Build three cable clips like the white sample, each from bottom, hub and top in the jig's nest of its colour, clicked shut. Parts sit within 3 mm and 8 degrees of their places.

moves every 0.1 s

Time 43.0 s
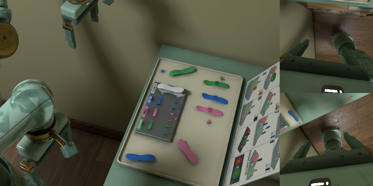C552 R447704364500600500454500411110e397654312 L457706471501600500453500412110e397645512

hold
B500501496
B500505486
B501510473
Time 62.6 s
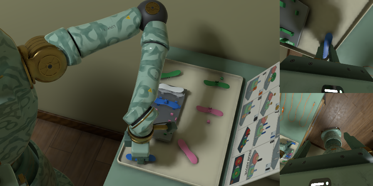C552 R424704335500600500412500453110e354654319 L498767401500600500496500400018e504690470

hold
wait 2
L500491501
L500482502500501500500
L501475505500505500500
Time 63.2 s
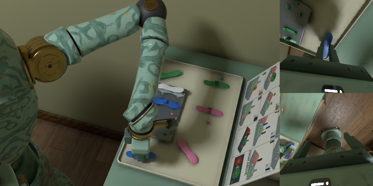C552 R425704335500600500412500453110e354654319 L498762401500600500495500400018e504687470

L503473510500512500500
L505478516500523500500
L507487521500533500500e483477517
L509494525500540500500e482483519
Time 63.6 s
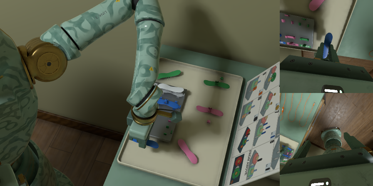C552 R424704335500600500412500453110e354654319 L501754408500600499458499409018e498676476

L510497526500543500500e482487519
L511499527500545500500e482490518
L510500527500547499500e482493518
L510500526500548499500e483496517
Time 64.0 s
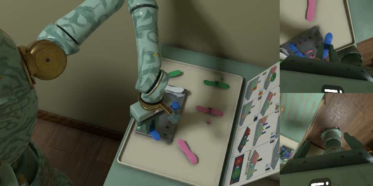C552 R425704335500600500412500453110e354654319 L506754419500600499411500454018e490672484

L510499527500550499500e483499517
L510500527500551499500e483502517
L510500526500550499500e484504516
L510500527501551499500e484506516
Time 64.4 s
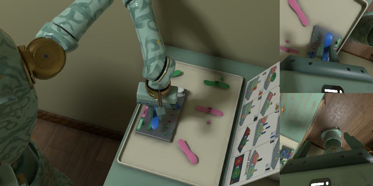C552 R424704335500600500412500453110e354654319 L510754431500600499403500526018e483672492

L510499527501551499500e484508515
L509500525500550499500e485509514
L509501524500549499500e486511514
L508501522500548499500e488512512
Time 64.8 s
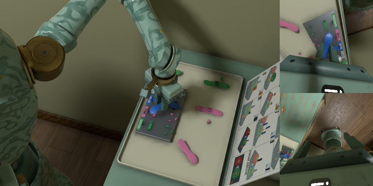C552 R424704335500600500412500453110e354654319 L514754441500600499445501583018e477676499

L507502519500547499500e490513509
L506503516500545499500e492513507
L505503512500543499500e494513506
L504503509500541499500e496513505
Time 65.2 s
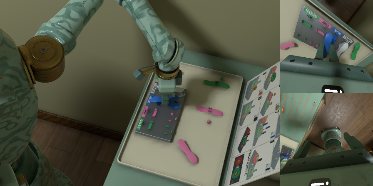C552 R424704335500600500412500453110e354654319 L517756448500600499507501600018e473682502

L502504506500536499500e498512503
L501503503500522500500e499508502
hold
L499499500500501500500
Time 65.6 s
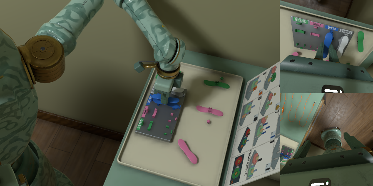C552 R425704335500600500412500453110e354654319 L518757449500600500533500595018e472685503

hold
L500500500501500499500
L501502501508499497500
L501504502515499496500
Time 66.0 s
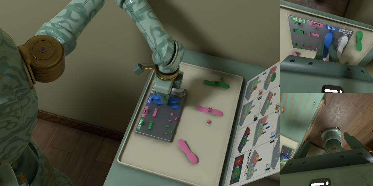C552 R424704335500600500412500453110e354654319 L518757449503600507532492594018e473684502

L501505502515500496500
L501504501511500496500
L500502502
L500500504501500500500
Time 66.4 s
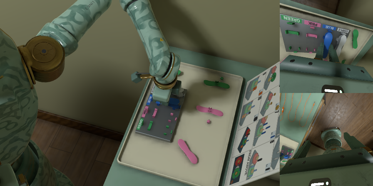C552 R425704335500600500412500453110e354654319 L518759450507598520531479593018e479681498

L500501503494500502500
L500502501488500504500
L500502500486500504500
L500501500488500503500e486511510
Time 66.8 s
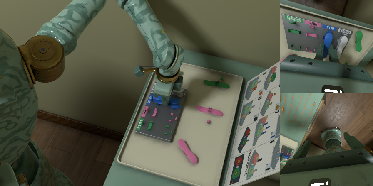C552 R424704335500600500412500453110e354654319 L518760450502600505532495595018e475683502

L500500500493500502500
L500500500497500501500
hold
hold
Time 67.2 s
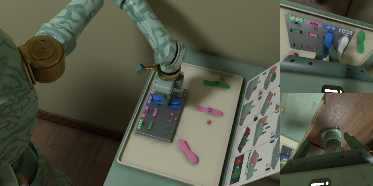C552 R424704335500600500412500453110e354654319 L518760450501600501532499595018e473685503

L499502500
L499504500
L499506500
L499508501
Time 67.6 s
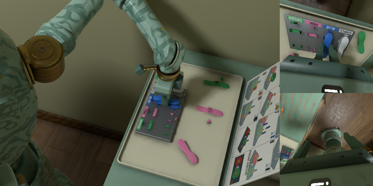C552 R424704335500600500412500453110e354654319 L518761450501600501532499595018e473686503

L499509501
L499510500
hold
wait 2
L500505501
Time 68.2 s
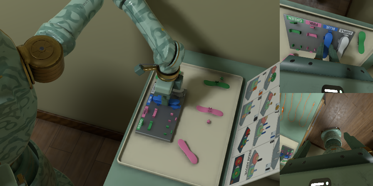C552 R424704335500600500412500453110e354654319 L518761450502600501532499595018e473686503

L500500501
L500497500
L500494500
hold
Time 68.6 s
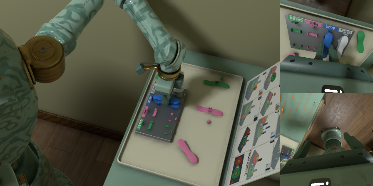C552 R424704335500600500412500453110e354654319 L518759450501600501532499595018e473685503

hold
hold
L499501500
L499502500
L499503500
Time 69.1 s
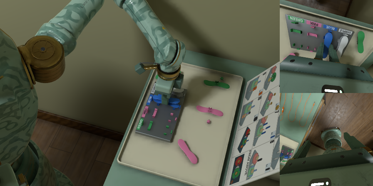C552 R424704335500600500412500453110e354654319 L518760450501600501532499595018e473685503

L500502501
hold
L500500500
hold
hold
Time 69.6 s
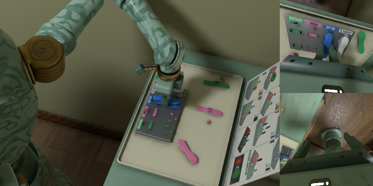C552 R424704335500600500412500453110e354654319 L518760450501600501532499595018e473685503

L500499500500500500510
hold
hold
L499500501
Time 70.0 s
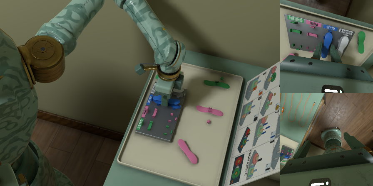C552 R424704335500600500412500453110e354654319 L518760450501600501532499595028e473685503

hold
hold
hold
L500493500
L502486500e498498501
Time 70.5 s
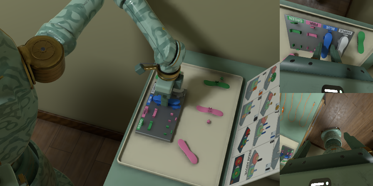C552 R425704335500600500412500453110e354654319 L518759450501600501532499595028e472684503

L510485499e504500498
L521487498
L534492496
L542497495
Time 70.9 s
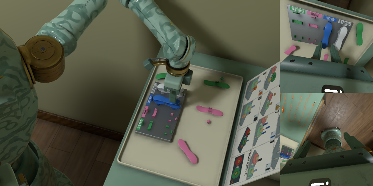C552 R424704335500600500412500453110e354654319 L527754449500600500532499595028e477685500

L549501494
L551503494
L546508494
L537514495500500499500
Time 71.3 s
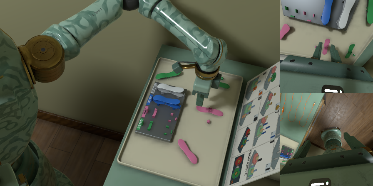C552 R425704335500600500412500453110e354654319 L547756446499600500532500595028e490688490

L523517497
L512516499499500499500
L504510501
hold
